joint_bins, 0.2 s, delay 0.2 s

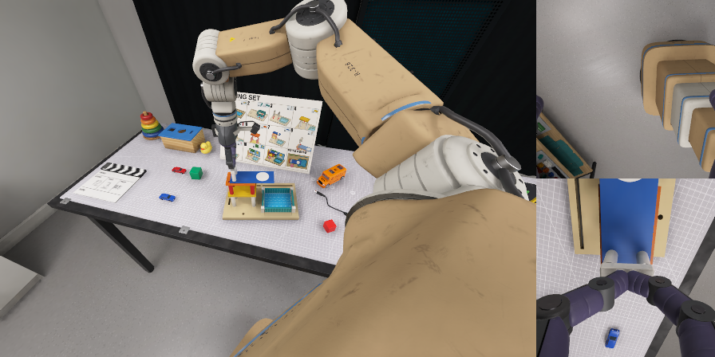R joints 114 34 -125 75 -73 23 0, 467 -362 958, 1 -1 -100, -64 77 -1, 0, tips 0 -4 144, 0 5 144. L joints 145 30 -136 85 -84 45 -142, 404 357 1135, 0 0 -100, 0 -100 0, 126, tips 0 75 146, 0 -74 147. Torso joints 504. Base. Head -50 45. Camera 71 -61 1376, 45 -54 -71, -77 -64 0

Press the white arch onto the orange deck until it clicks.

128 129 128 129 128 127 129 0 128 128 128 128 128 128 129 129 128 129 128 128 129 255 128 128 128 128 128 128 128 128 128 128 128 128
